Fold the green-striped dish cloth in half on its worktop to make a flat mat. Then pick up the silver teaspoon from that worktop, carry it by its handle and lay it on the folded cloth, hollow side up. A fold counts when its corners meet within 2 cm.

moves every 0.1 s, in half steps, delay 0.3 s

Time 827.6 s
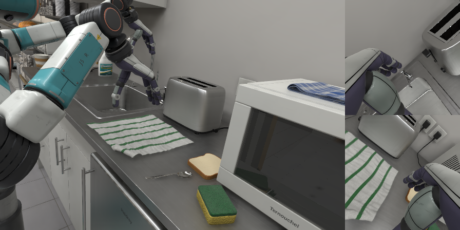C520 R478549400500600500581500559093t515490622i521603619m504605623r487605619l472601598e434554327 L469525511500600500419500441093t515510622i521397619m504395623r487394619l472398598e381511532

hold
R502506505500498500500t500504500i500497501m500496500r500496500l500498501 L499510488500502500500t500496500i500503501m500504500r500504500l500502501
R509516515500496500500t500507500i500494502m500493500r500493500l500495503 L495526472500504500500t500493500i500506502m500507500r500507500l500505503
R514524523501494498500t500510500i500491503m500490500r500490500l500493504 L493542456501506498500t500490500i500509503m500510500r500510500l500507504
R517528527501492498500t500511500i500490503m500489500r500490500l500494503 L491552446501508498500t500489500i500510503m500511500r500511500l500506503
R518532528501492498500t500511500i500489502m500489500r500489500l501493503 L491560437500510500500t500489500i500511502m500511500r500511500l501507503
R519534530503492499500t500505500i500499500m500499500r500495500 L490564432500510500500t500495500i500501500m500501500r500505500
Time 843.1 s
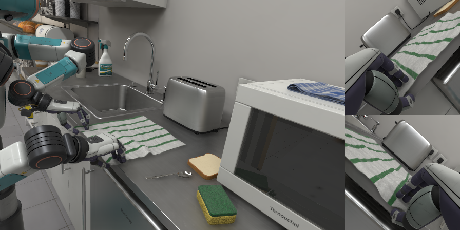C520 R465595391530587539553451569020t515529622i521564623m504565624r488563620l472565608e370604342 L425595438543589514416545471022t516470622i521434623m504434624r488436620l473434608e407533495

Rt503522490i499486496m501490496l500497500 Lt502485494i499514496m500507498
Rt502513494m501492497r500497500l500497500 Lt501494498i499511497r500503500l500503500
Rt501505498i500492498m500495499r500497500l500497500 Lt500500501i500508498m500501500r500503500l500503500
Rt500501500i500494498m500497500 Lt499503502i500506499
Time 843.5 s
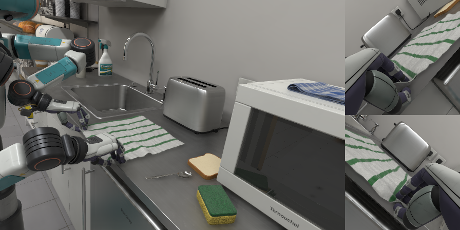C520 R465595392530587540553450569000t517545617i521559622m504560622r488559620l472561608e370604342 L425594438543589514416545471000t517455617i521440622m504440621r488442620l473440608e407533495

Rt500498501i500495499m500498500 Lt499504502m500501501r500502500l500502500
Rt499497502r500498500l500498500 Lt499504502i500504499r500502500
Rt499496502i500497499m500498500 Lt500504502r500503499l500501500
Rt499496502 Ll500501500
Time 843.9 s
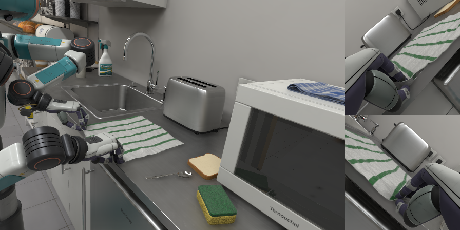C520 R465594391531587540553450569000t517545617i521559622m504558622r488556620l472558608e370604342 L425594438543589514416545471001t516457618i521442622m504441621r488444620l472443607e407533495

Rr500498500l500499500 L500506500t500502501i500503499l500501500
R502502501496500505500t500504499i500496499m500496500 L502502501499500506500i500501500r499500500l500499500
R502498501492500508500t502512495i500492498m500494499 L503498499498500510500t499502501i500499500m500500501r500496500l500496501e496508520
R503496503487500510500t503519491i499488496m500493497 L504498500494500515500t500500501i500502499m500499500r500497500l500497500e490524533
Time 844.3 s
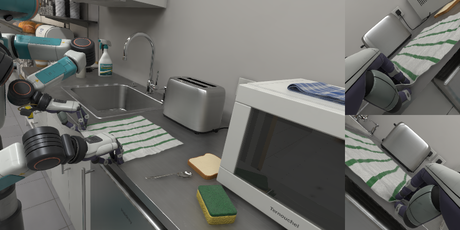C520 R465594391531587540553450569002t516541619i521557622m504558622r488555620l472556607e370604342 L425594438543589514416545471004t516461621i521443622m504441622r488446619l472445607e407533495

R503496503484500512500t503519491i499487496m500492497r500499499l500499500 L506496501492500518500t501491497i499506498m500501499r500501500l500501500e486536542
R503496503484500512500t503519491m500493497r500498500l500498500 L507496503494500519500t502482492i499511496m501504498r500504500l500503500e486532542
R503498503486500511500i499486495 L507496503495500517500t503477488i499513495m501506497e487526534
R501498503492500508500m501493498r500498500l500498500 Lm500505498e492518518
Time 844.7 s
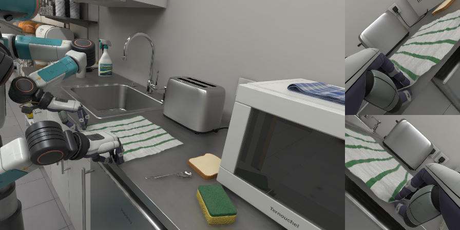C520 R465594392526591533555458572000t516543619i521557622m504555622r488553620l472555607e375600337 L426594437536593512412537470005t515462622i521444621m504441622r487444619l472442608e406537501

R502498501497500503500t503519490i499485495 L502498501498500504500
R503494503 L503494503
R506486507499500502500r500499500l501499500 L507486505e495510511
R510480511497500501500 L512480507499500502500e492520518
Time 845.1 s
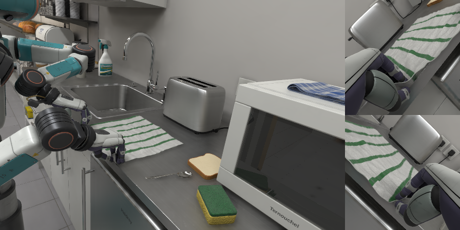C520 R465593392519595526557468575000t515544619i520557622m504553622r488551620l472553607e380597333 L426593438526596509409528469000t514457620i521445621m504446620r487448619l472445607e404540506

R514476513497500501500 L517478512e488524523
R515476515497500503500 L518476514499500502500e488510523
R517476516497500503500 L520476515498500504500
R517478516497500503500 L520478513498500504500
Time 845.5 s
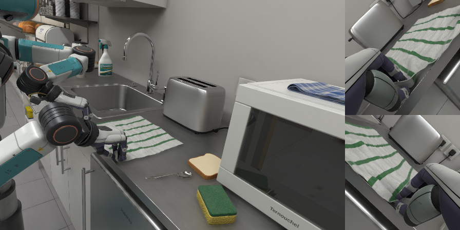C520 R467590394519595524558469576000t515544619i520557622m504553622r488550620l473552607e386595331 L428590439525597509409526469000t514456619i521444621m504445620r487448619l472445607e402544509

R515480515497500503500 L520482513498500504500
R510486511497500503500 L512488507
hold
hold
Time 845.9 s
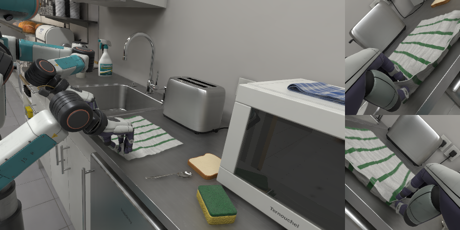C520 R471585397516596522558473576000t515544619i520557622m504553622r488550620l473552607e396591329 L433585442522597508408524469000t514456619i521444621m504445620r487448619l472445607e400542514

hold
hold
hold
hold
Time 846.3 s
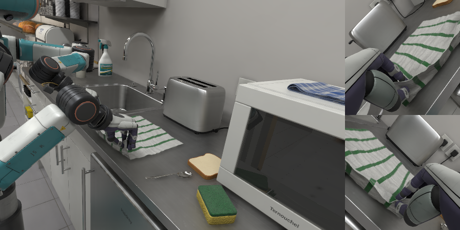C520 R472584398515597521559474577000t515544619i520557622m504553622r488550620l473552607e398590328 L434585443522597507408523469000t514456619i521444621m504445620r487448619l472445607e400542514

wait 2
R509482508497500503500 L509484508498500504500e496470509
R521464518491500505500 L522466519498500510500e490446522
R535452531488500508500 L535456529495500515500e483452530
R542452538485500513500 L544454535494500519500e478468534
R552456547483500514500 L553458543490500522500
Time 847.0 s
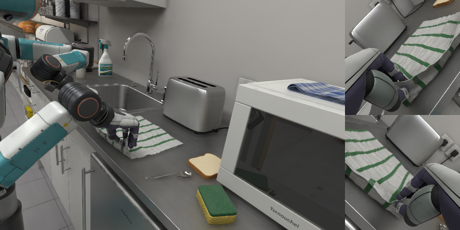C520 R474581400514597518559478577000t515544619i520557622m504553622r488550620l473552607e405585327 L436581445518598507407520468000t514456619i521444621m504445620r487448619l472445607e399536516

R558466552480500515500 L560468548490500524500
R557478554480498515500 L559482550491500525500
R553490547481500513500 L556494546492500523500
R555502544481500513500 L555506544492500523500
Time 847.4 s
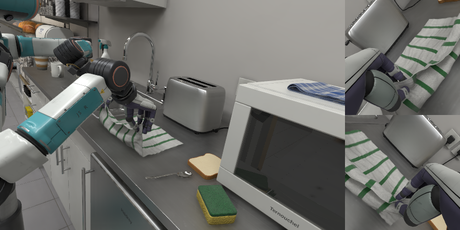C520 R484572409503600505560495579000t515544619i520557622m504553622r488550620l473552607e429560326 L447573453502600500405502468000t514456619i521444621m504445620r487448619l472445607e394531523

R559516545480500515500e557316573 L556518546492500523500
R559528550480500515500e559360600 L556530546492500523500t504482491
R554542552481500513500 L553542543492500523500
R548546545484500511500 L547546538494500519500
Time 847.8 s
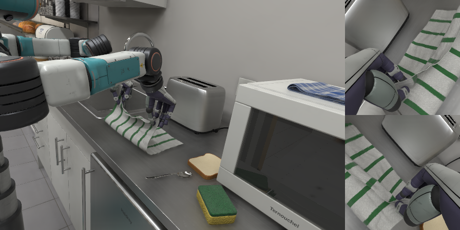C520 R496572418491599488560515579000t515544619i520557622m504553622r488550620l473552607e443520335 L458574463484598494407483468000t514456619i521444621m504445620r487448619l472445607e393533524

R538548534489500510500 L536544531495500515500i499514495
R528542525492500508500 L525540522497500512500
R519536517494500504500 L518534514497500507500
R510524511 L509524508t504481490i499515494m501503499r500501500l500502500e504504495
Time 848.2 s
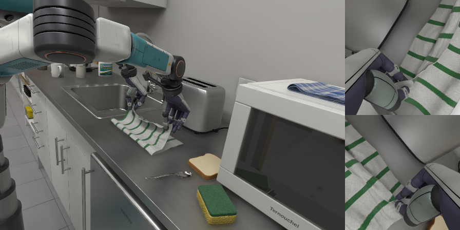C520 R506581428481595476558531576000t515544619i520557622m504553622r488550620l473552607e454507357 L468583471468594489411467470000t514455619i521444621m504445620r487448619l472445607e396538520

L503510503500500500500m501504499e500498500
R500500500500500500500
hold
hold
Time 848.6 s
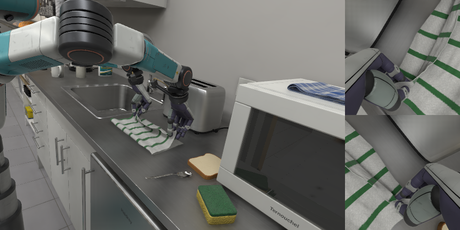C520 R509587430479594473557534575000t515544619i520557622m504553622r488550620l473552607e457507364 L471589474465593488412463470000t514455619i522445621m504445621r487448619l472446607e397540519

hold
R502504501 L499502502
R504508506 L500504504
R505510509 L502506505
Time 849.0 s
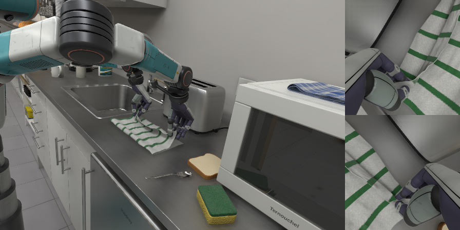C520 R509587430479594473557534575000t515544619i520557622m504553622r488550620l473552607e458507364 L471588474465593488412463470000t514455619i522445621m505445621r487449619l472447607e397540519

R505510509 L502506505
R505510509 L502506505
R506508507 L502504505
R503504503t502512494i500490497m500498498r500503500l499503501 L501502503t503489495i498509497m500501500r500497500l500497501
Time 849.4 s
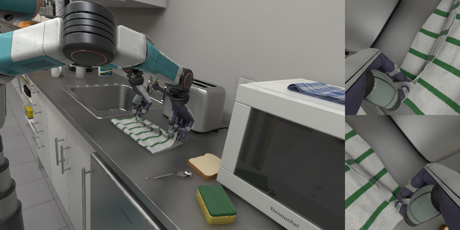C520 R510589432479594473557534575000t515544619i520557622m504553622r488550620l473552607e459508366 L471590475465593488412463470000t514455619i522445621m505445621r487449619l472447607e397541519

Rt501498500i501500500m500505500r500509500l498510501 Lt502503500i499499500m500495501r500491501l500493501
Rt500488502i501506501m500510500r500511500l499513501 Lt501513503i499493502m499491502r500485501l500489501
Rt500486503i501507501m500510501l501508501 Lt501515503i500491502m499491501r500490500l500493500
Ri500507501r500507500l501505500 Lm500495501l501495500
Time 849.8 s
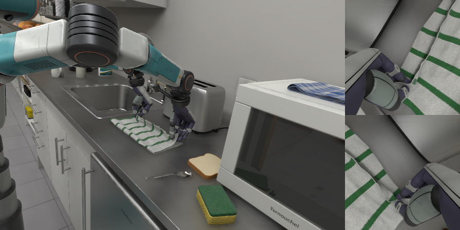C520 R511590433479594473557534575000t515544619i520557622m504555622r488553620l472555607e459509368 L472591475465593488412463470000t514455619i521444621m505444622r487445620l472444607e397541519

Rt500495501i500503500l500505500 Lt500505501i500497500l500495500
Ll500497500
Rl500504500 Ll500498500
Rl500502500
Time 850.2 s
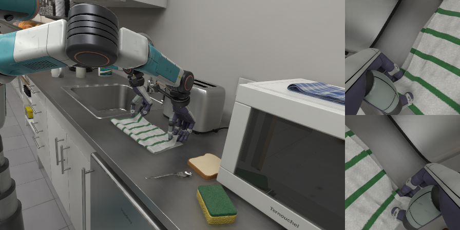C520 R511590433479594473557534575019t515531622i521565623m504564623r488563620l472565608e459509368 L472591475465593488412463470019t515469622i521436623m504436623r487436620l473435608e397541519

hold
Rt500501500
hold
R499498502t500499500i500501500m500501500r500501500l500501500 Lm500499500r500499500l500499500
R506496507t500499500 L506498507
R512492512t500497500i500502500m500502500r500503500l500502500 L512494512t500502500i500498501m500498500r500498500l500498500
R518486514503500497500m500502500 L516488514502500496500r500498500l500498500
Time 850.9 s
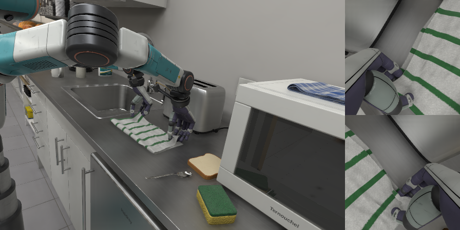C520 R511590433479594473557534575018t515531622i521565623m504565623r488564620l472569608e459509368 L472591475465593488412463470019t515470622i521436623m504436623r487435620l472433608e397541519

R517478512507500494500t500498500i500502500m500502500r500503500l500502500 L515480515503500493500
R513462506513500490500t500497500i500503500m500503500r500503500l501502500 L507466514506500485500t500503500i500497500m500497500r500496500l500496500
R508450497517500486500l501500500 L497454512507500479500t500501500i500499500m500500499r500499500l500499500
R506446481520500485500 L482450512507500475500t500502500i500498500m500498500r500498500l500498500
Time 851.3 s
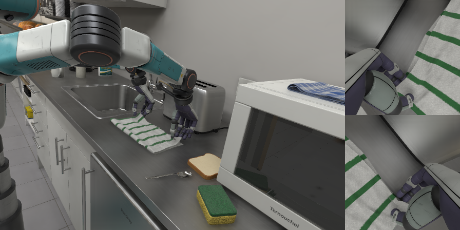C520 R515587436481595475558531575023t515528622i521567623m504567623r488567620l472571608e460509370 L475588478467594489411465470023t515471622i521434623m504434623r487433620l472431608e397540519

R508450466520500485500t500501500m500499500r500499500l500502500 L469454515509500475500t501500500i500500499m499500500r500501500l500501500
R509460460519500487500t500502500i500502501l500499500 L465462515507500479500m500499500l501500500
R508472462516500489500t501508498i500498500m500497499 L465472515505500483500l500501500e464484541
R504486476t500500501i500499500m500500499l500499500 L476484509l500499500
